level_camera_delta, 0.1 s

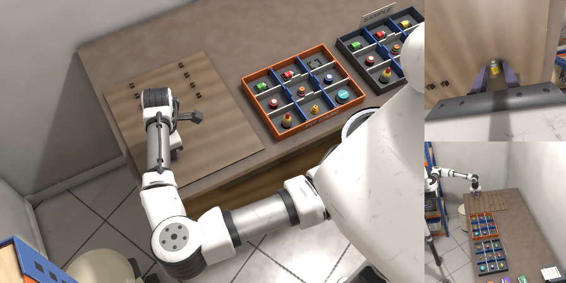R -167 1059 583, 0 100 0, 42 0 -91, 34. Base. Camera 1085, -5 87 50, 100 5 0

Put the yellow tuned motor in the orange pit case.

R500500500500500500466 B500500500
